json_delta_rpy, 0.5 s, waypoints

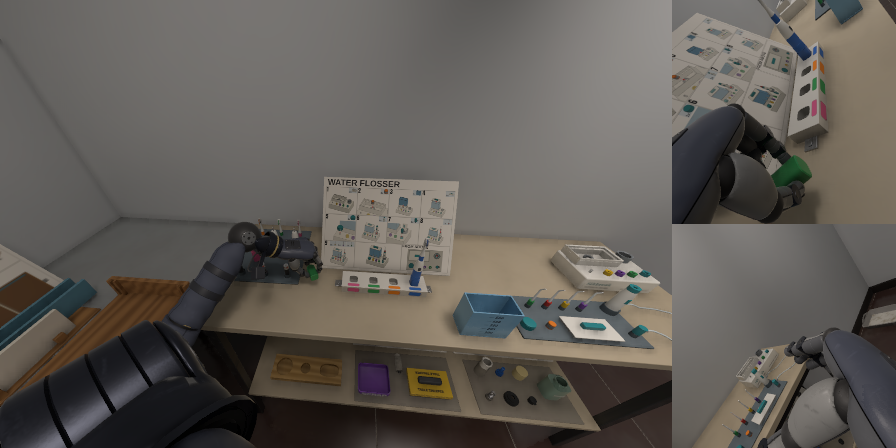R 338 -471 290, 71 67 -21, 69 -72 3, 96, tips 15 -12 123, 21 106 124, 4 106 125, -13 107 122, -28 104 102. L 449 369 67, 25 -12 -96, -73 62 -27, 10, tips 17 -29 124, 15 -63 126, 7 -45 62, -10 -43 56, -22 -41 51. Base. Head 36 36. Camera 121 51 567, 66 47 -59, 58 -81 0

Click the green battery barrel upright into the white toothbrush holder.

{"right": {"position": {"x": 0.0, "y": -0.1, "z": 0.1}}, "left": {"position": {"x": -25.5, "y": -22.1, "z": -35.6}, "rotation": {"roll": 0.0, "pitch": -0.1, "yaw": -1.4}, "grip": 0.00, "thumb": {"thumb_x": 1.9, "thumb_y": -17.2, "thumb_z": -5.0}, "index": {"index_x": 3.2, "index_y": 17.5, "index_z": -6.3}, "ring": {"ring_x": -0.1, "ring_y": -0.3, "ring_z": -0.1}, "little": {"little_x": 0.7, "little_y": 0.8, "little_z": 0.5}}, "head": {"pan": -0.1, "tilt": 0.0}}
